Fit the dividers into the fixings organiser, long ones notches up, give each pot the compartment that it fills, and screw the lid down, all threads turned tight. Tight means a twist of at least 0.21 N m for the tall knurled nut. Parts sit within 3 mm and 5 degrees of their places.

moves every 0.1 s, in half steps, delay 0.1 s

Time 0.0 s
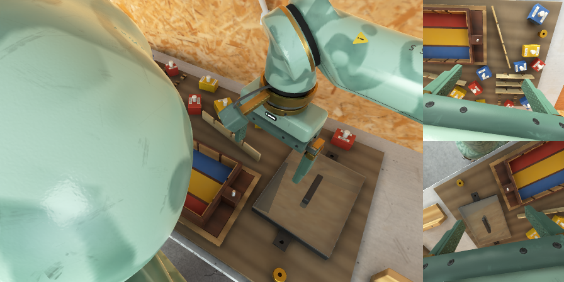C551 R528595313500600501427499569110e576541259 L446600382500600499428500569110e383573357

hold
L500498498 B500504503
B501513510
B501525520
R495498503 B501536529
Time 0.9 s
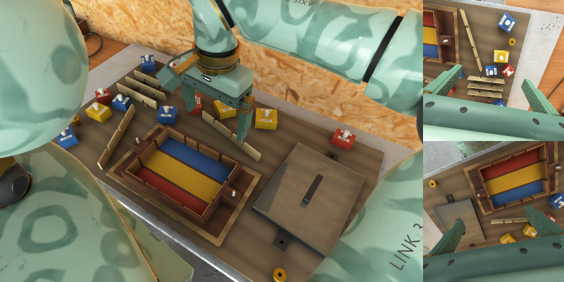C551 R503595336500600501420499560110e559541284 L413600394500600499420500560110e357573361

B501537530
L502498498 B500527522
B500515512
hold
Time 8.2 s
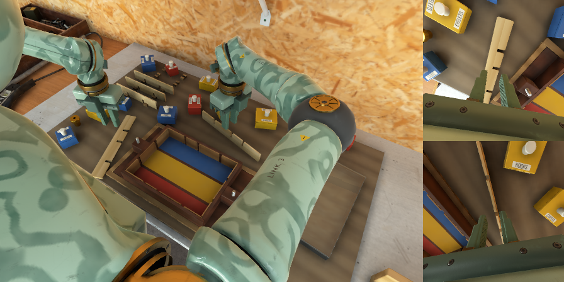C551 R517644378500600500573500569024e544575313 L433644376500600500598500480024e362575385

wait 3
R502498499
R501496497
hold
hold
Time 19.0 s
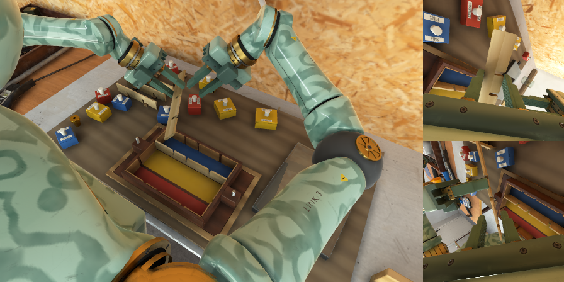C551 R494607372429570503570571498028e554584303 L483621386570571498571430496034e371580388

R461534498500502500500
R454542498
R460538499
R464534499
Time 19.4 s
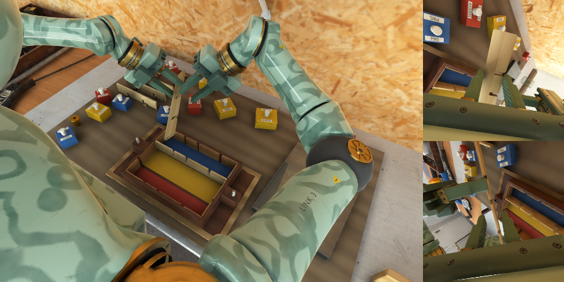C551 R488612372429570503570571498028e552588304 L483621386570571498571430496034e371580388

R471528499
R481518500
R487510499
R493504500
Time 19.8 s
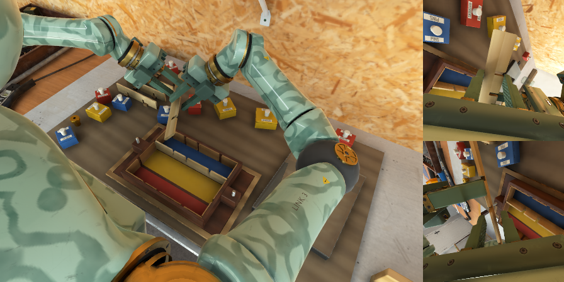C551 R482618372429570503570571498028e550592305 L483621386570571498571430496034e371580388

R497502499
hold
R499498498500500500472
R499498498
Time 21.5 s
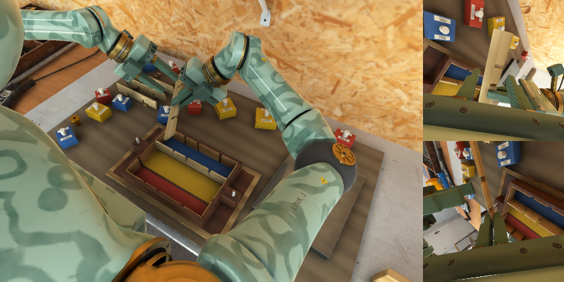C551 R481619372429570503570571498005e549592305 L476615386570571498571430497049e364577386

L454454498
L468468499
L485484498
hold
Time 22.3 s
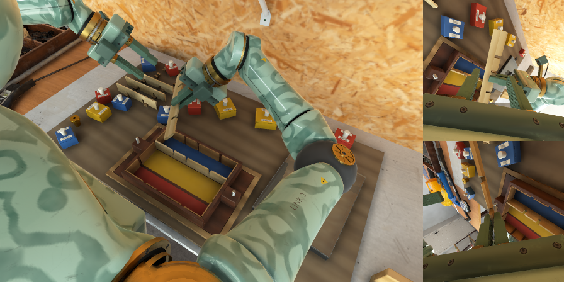C551 R481619372429570504570571498005e549592305 L466605386570571498571430497049e355573381

R500512467499488491500 L481522526500490507500
R501516452502472480500 L465538546498472520500
R503520444503454467500 L454550562495456534500
R503522437508444457500 L448558571492444543500e523484514
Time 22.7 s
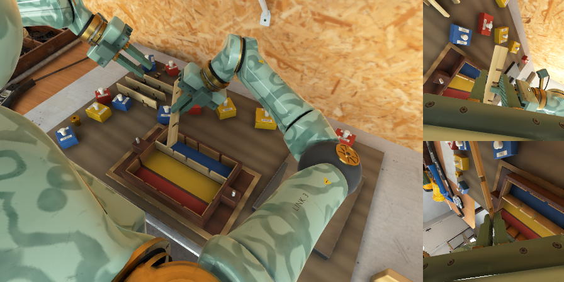C551 R481622366434575497575566505005e551590305 L462609391565576503575434503024e354574381

R502524432512440455500 L447562573488440545500e536480520
R502526432517440456500 L448564571484438546500
R501528433521440458500e491460513 L450566567480438543500
R501532433524440463500 L452570563475438539500
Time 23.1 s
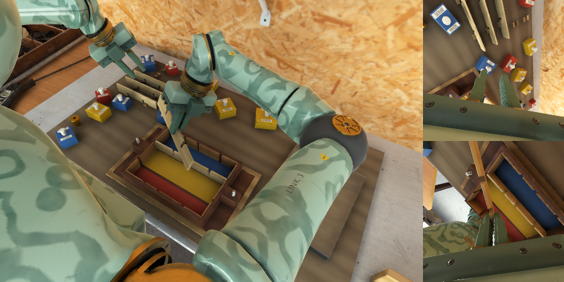C551 R481627353465592484582539542005e549579308 L451622406535592517583461541024e360571384

R501532433526440467500 L454572558470440535500
R502536435528446473500 L462578548470446528500
R500542441527456479500 L470582538476456522500
R502542461516474488500 L483570522487474513500
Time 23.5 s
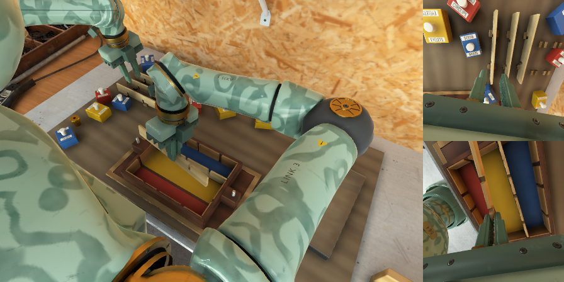C551 R482635340494600494562508578005e548573309 L442637418505600506563492577024e371572389

R500536481 L494552509496490505500
R498522494 L498528501500498500500
R499508498
hold
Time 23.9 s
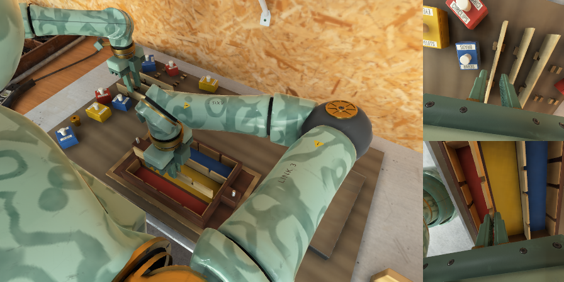C551 R482642334500600501553500585005e548575309 L439649421499600500554501584024e376577390

hold
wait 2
R502502499
R502506499
R502510499
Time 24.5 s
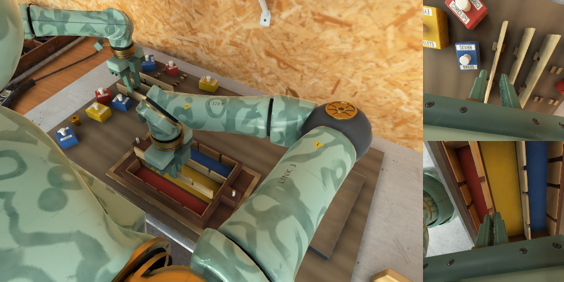C551 R482643334500600501553500585005e549575309 L440649421499600500554500584024e376577390

R499514498
R499520498
R499524498
R500526500
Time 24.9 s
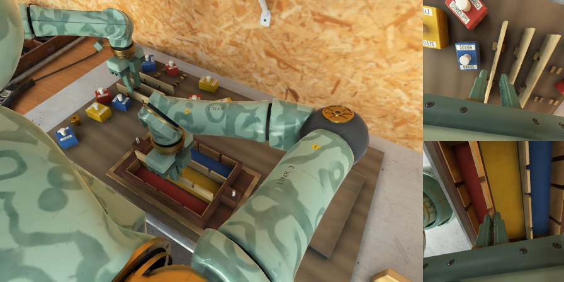C551 R482646334500600500553500585005e548577309 L440649421499600500554500584024e376577390

R500528500
R499528498
R501524497
R501516497
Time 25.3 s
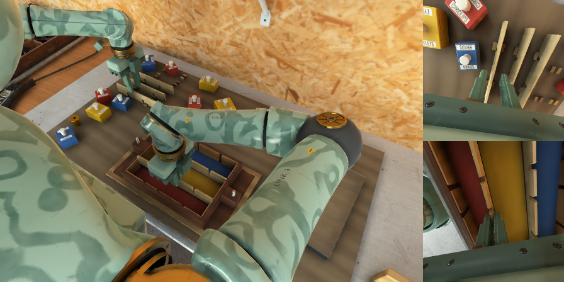C551 R482652334500600500553500585005e548581309 L440649422499600500554500584024e376577390

R499510498
hold
R500500500
hold
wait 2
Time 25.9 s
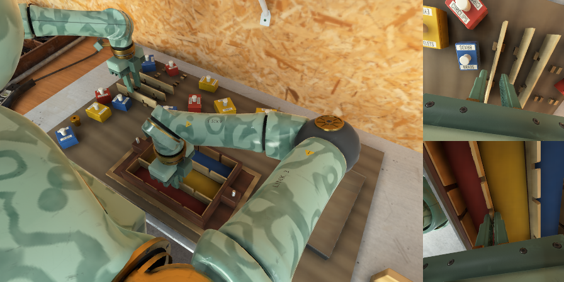C551 R482654334499600500553500585005e548582309 L440649421499600500554500584024e376577390

hold
R500500500
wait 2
R500500500500500500515 L500514500
R500498500 L500528500
R500484500 L499536498
R502462499 L499534498
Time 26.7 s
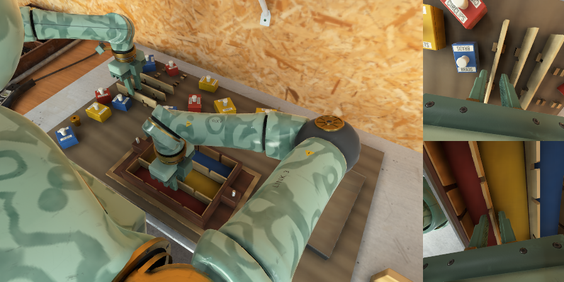C551 R482654334499600500553500585020e548582309 L440653422499600500554501584024e376578390

R507432496 L499522498
R520414490 L500510500502500499476
R542412481
R565422468
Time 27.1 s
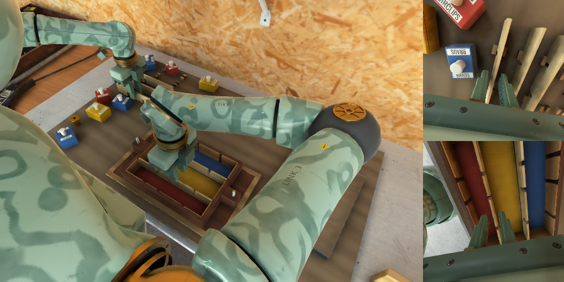C551 R485640333499600501553500585020e550574307 L440657422500600500554500584006e377581390

R584440461
R595460456
R602476452
R604486451 L499496498
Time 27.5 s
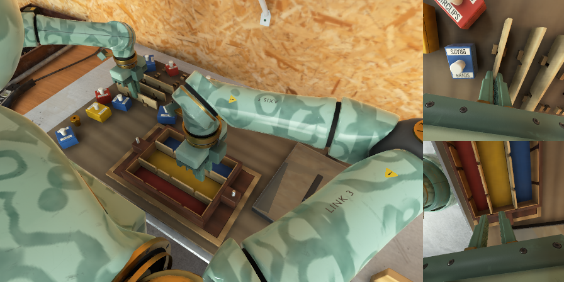C551 R502629325499600501553499585020e563565292 L440657422500600500554500584005e377581390

R606494450 L499482498
R606498450 L501462497e498474501
R607500452 L505434492
R606502450 L510414482
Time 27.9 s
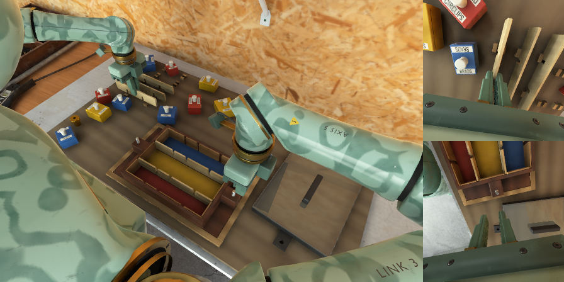C551 R524627316499600501553499585020e573564266 L440652421500600501554499584005e376579390

R602502452 L527422457498494501500
R594502455 L546444431498486501500
R575500465 L558470416498472501500
R551500475 L561484410498458501500
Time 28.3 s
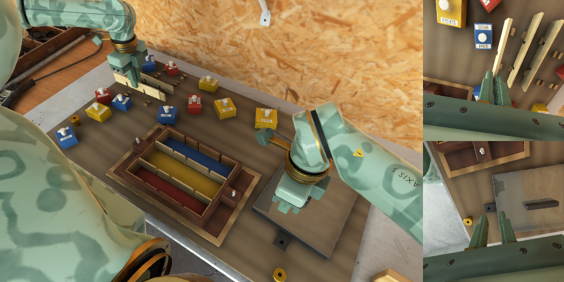C551 R544627307499600501553499585020e575566243 L447638411499600501548499588005e377571390

R528500487 L563494408498446501500
L563498408500442500500
L563500408500442500500
R500500500499500498500 L563500408500442500500e573466499
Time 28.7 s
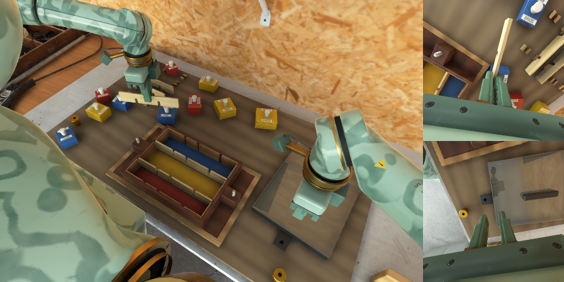C551 R549627305500600501553499585020e574567237 L460637392499600501512499599005e387566392

L562500407499442498500
L561498410499442498500
L561498410498440501500
L563498408498440501500
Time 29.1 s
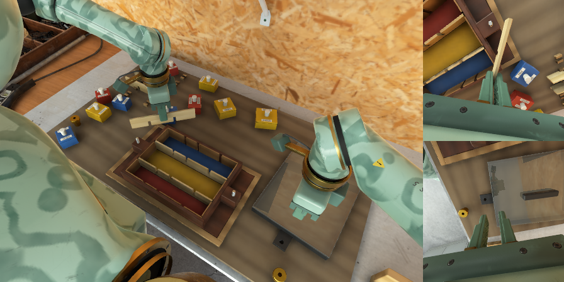C551 R549628305500600501553499585020e574567237 L473637374499600501471499596005e403559391

R499500498 L563498408500442500500
L561498410499442498500
L561498410499442498500
L561502410499446498500
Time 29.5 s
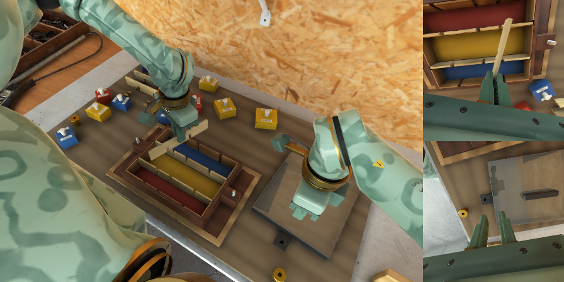C551 R549628305501600501553499585020e574567237 L486637355499600501434499575005e423553384

L561510412500458500500
L554518421500470500500
L539526445499484498500
L521530470
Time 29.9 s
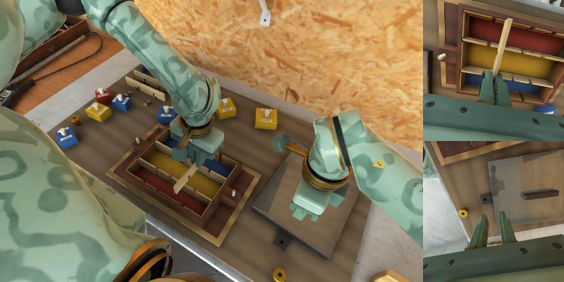C551 R549628305500600501553499585020e574567237 L497640337498600501416498555005e442551373

L508520490
hold
L500500500
hold
hold
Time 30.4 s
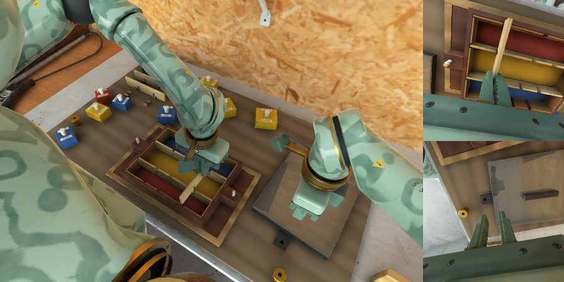C551 R549628305500600501553499585020e574567237 L499644335499600500416499554005e446554370

L501502502502500499500
L501504502
L500510500
L498514501
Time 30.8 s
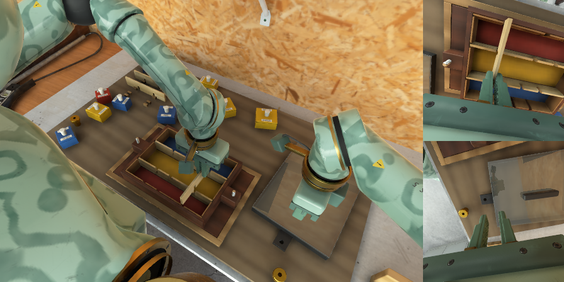C551 R549628305500600501553499585020e574567237 L499644335500600501416499554005e446554370

L498520501
L500524500
L500528500
L500530500
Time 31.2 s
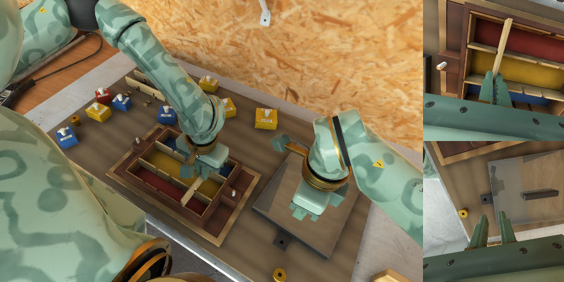C551 R549628305500600501553499585020e574567237 L499650335500600501416499554005e447558370

L499528498
L499524498
L500516500
L500508500
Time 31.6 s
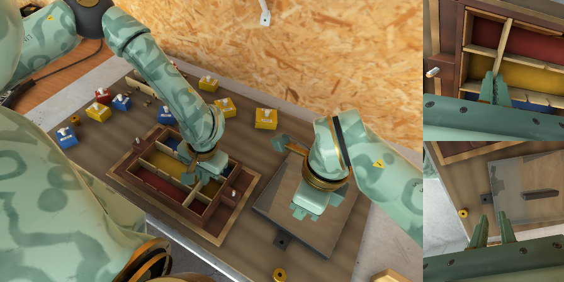C551 R549628305500600501553499585020e574567237 L499655335500600501416499554005e448561370

hold
L499502498
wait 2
L497502499500500500515
hold
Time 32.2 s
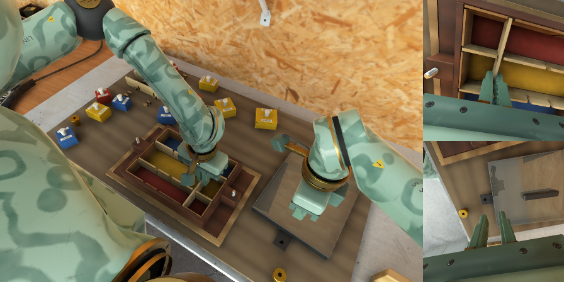C551 R549628305500600501553499585020e574567237 L499655335500600501416499554007e448561370

hold
hold
L500488500
L502470499
L495450510500502500500
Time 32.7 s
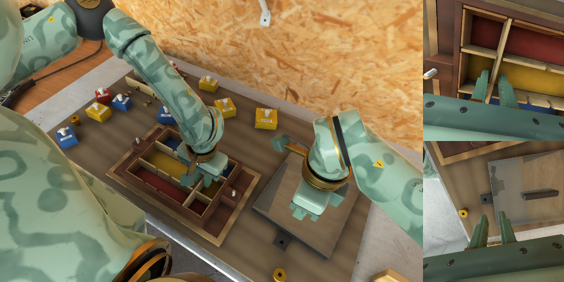C551 R549628305500600501553499585020e574567237 L499655335500600501416499554020e448561370

L481436531500508500500
L466440555500520500504
L455460578500534500500
L447482592500544500500
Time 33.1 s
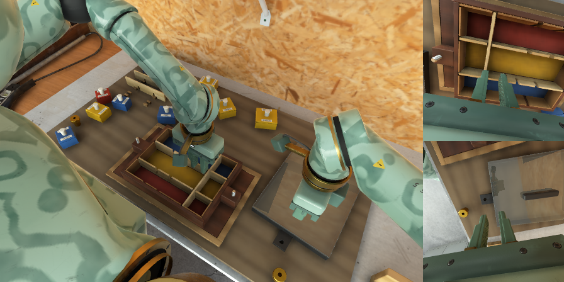C551 R549628305500600501553499585020e574567237 L496643341500600501420499559020e441554375

L443494597500548500500
L443498597501550502500
L443498597501552502500
L445500596501552502500
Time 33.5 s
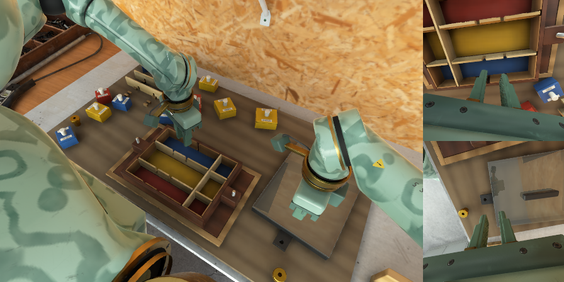C551 R549628305500600501553499585020e574567237 L485641361500600501443500582024e422557386

L445500596500552500500
L443500597500552500500
L443500597501552502500
L445500596501552502500
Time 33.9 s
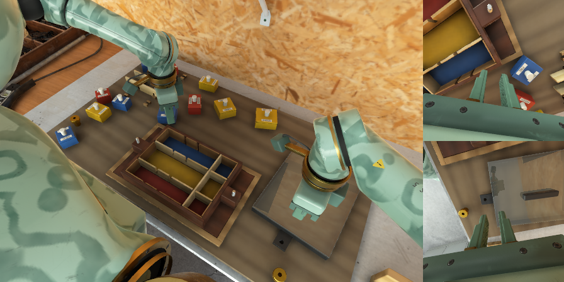C551 R549628305500600501553499585020e574567237 L473641382500600500477500597024e404563391

L445500596500552500500
L445498596502552499500
L443498597502552499500
L446498598503552501500
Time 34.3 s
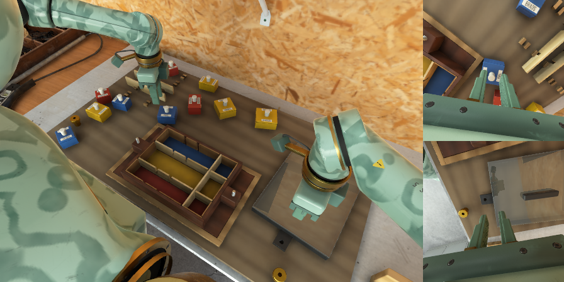C551 R549628305500600501553499585020e574567237 L462641402500600500514500599024e391568392

L445500596503550501500
L446508595503542501500
L449520589500530500500
L463532566500518500500
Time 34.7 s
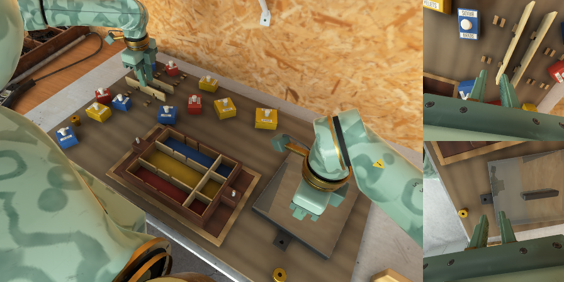C551 R549628305500600501553499585020e574567237 L450642422499600500547500588024e385573392

L484538534
L496530509
L500514500
hold
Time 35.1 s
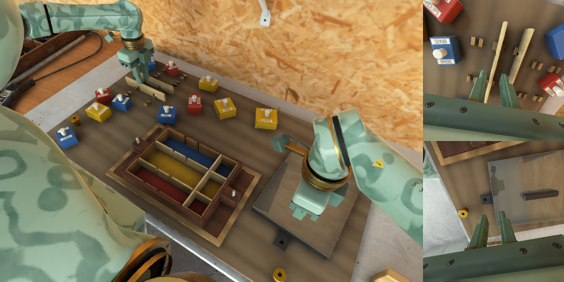C551 R549628305500600501553499585020e574567237 L445649431499600499554501584024e386578392

hold
L502514499503500501500e503498501
L502528499
L501536497
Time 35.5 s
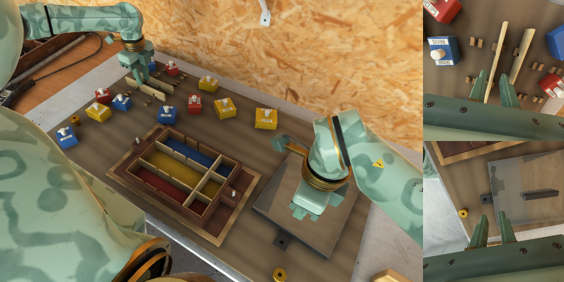C551 R549628305500600501553499585020e574567237 L445650431499600501554500584024e386578392

L499534498
L500522500
L502510499500500500476
hold
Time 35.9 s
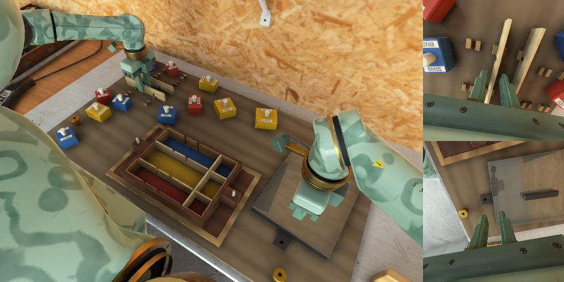C551 R549628305500600501553499585020e574567237 L445657431499600501554500584024e387581392

hold
hold
L497496499
L497484499
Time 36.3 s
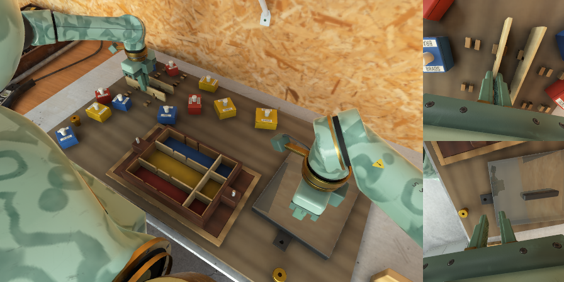C551 R549628305500600501553499585020e574567237 L446657431499600501554500584005e388581392

L499464498
L503436493
L507418484
L515424455500506500500
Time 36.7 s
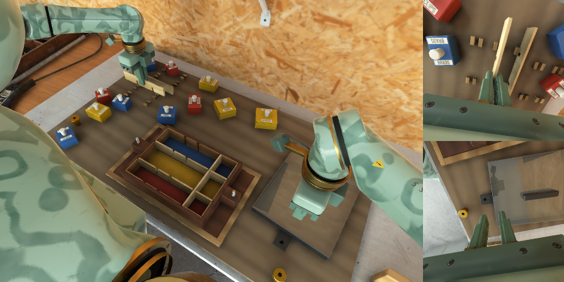C551 R549628305500600501553499585020e574567237 L446648430499600501554499584005e386578392

L524442428500516500500
L531466410498534501500
L533482406498550501500e502482499
L534494403498562501500e507492500
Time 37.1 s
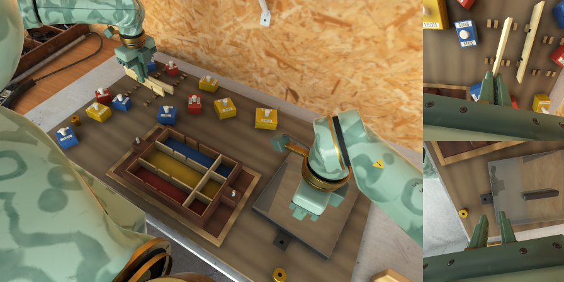C551 R549628305500600501553499585020e574567237 L451638416499600502567499574005e383571392

L532496404498566501500
L532500404498566501500
L535500405498566501500
L534500403498568501500
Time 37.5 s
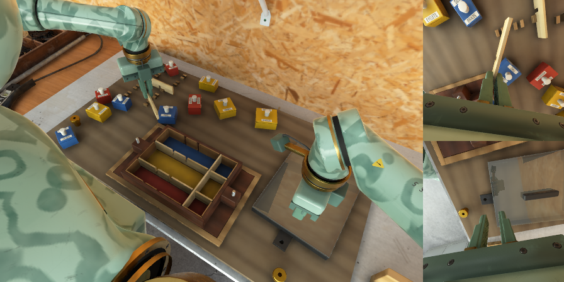C551 R549628305500600501553499585020e574567237 L458637396499600502593500536005e385571392

L533500406499566498500
L531500407499566498500
L533500406498566501500
L533500406498566501500
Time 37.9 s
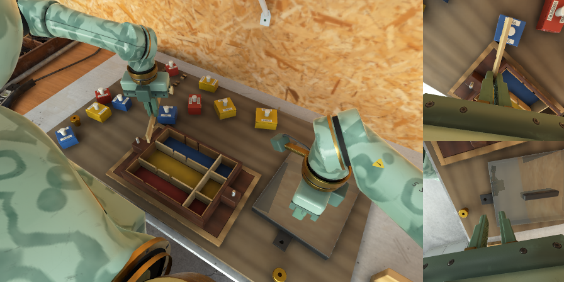C551 R549628305501600501553499585020e574567237 L465637377500600501599500489005e393572392

L533502406500562500500
L531512410500550500500
L529520418500534500500
L520528442499518498500
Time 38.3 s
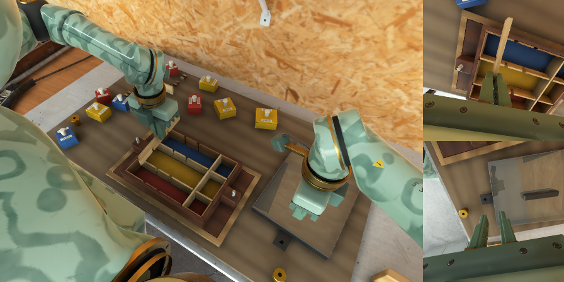C551 R549628305501600501553499585020e574567237 L472639357499600501587501450005e406574392

L510528468
L503518489
L501506497
L500500500
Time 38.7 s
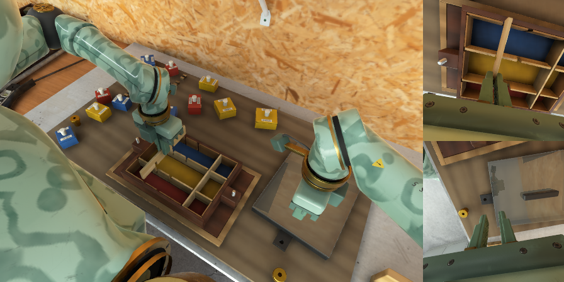C551 R549628305500600501553499585020e574567237 L474643351500600501584500446005e413578390

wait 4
L498498501
hold
hold
hold
L501502497
L501506497
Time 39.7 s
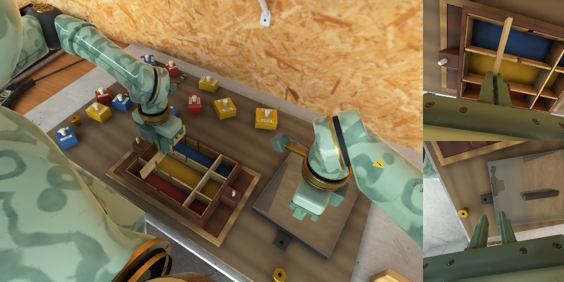C551 R549628305500600501553499585020e574567237 L474643351500600501584500446005e413578390

L498510497
L499514498
L499520498
L500524500
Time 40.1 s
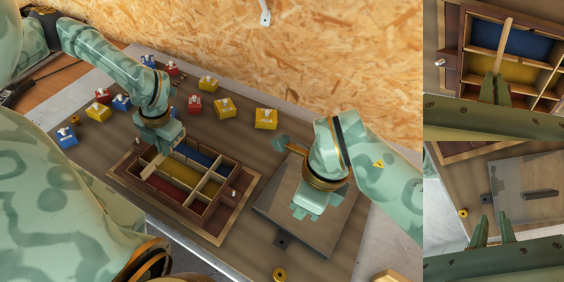C551 R549628305500600501553499585020e574567237 L474645351500600501584500446005e413580390

L500528500
L500528500
L499528498
L499524498
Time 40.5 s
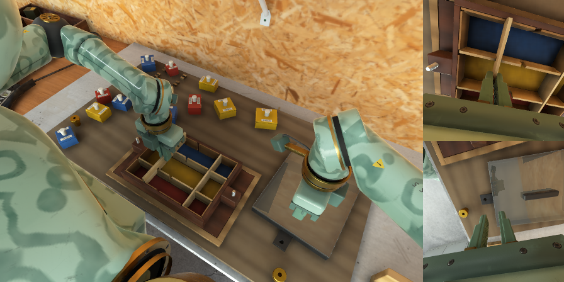C551 R549628305500600501553499585020e574567237 L474651351500600501584500446005e413584390

L500516500
L500508500
hold
hold
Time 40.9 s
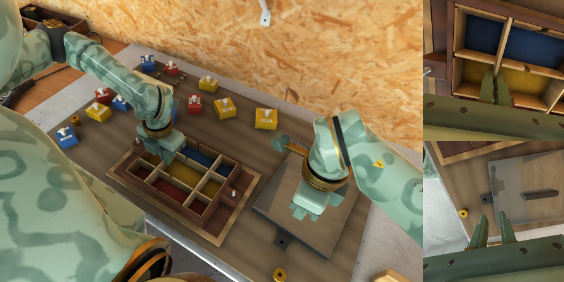C551 R549628305500600501553499585020e574567237 L474655351500600501584500446005e413587389

hold
L499500498500500500515
hold
hold
hold
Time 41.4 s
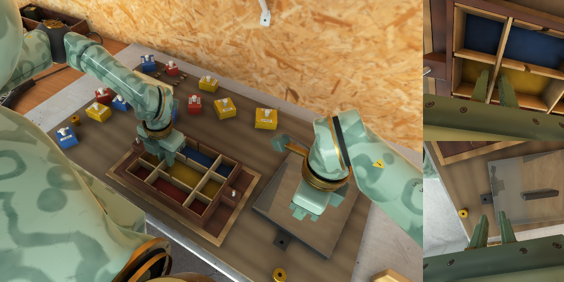C551 R549628305500600501553499585020e574567237 L474655351500600501584500446020e413587389

L500490500
L500474500
L497454511500496500500
L493438530500490500500
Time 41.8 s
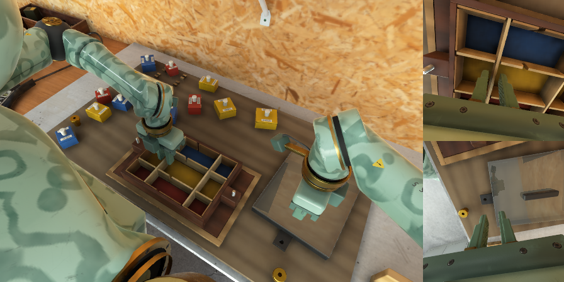C551 R549628305500600501553499585020e574567237 L474652351500600501584500446020e413585389

L486440556500478500504
L477458580500462500500
L474478597500450500500
L474490601498444501500
